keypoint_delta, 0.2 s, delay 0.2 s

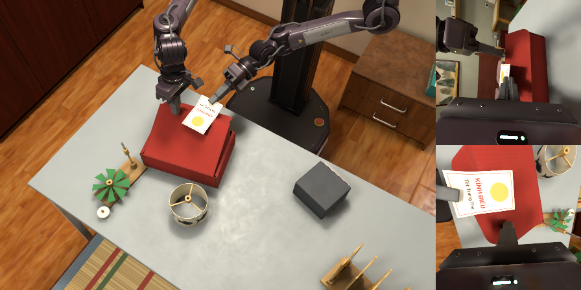R -148 1042 725, -4 98 -22, -52 -21 -83, 0. L -36 1047 761, -73 33 -60, 18 94 29, 0. Base. Camera 1205, -2 87 50, 100 2 0

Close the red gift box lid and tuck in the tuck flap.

R500500500500500500500500500 L499495499500496499501504502 B500500500
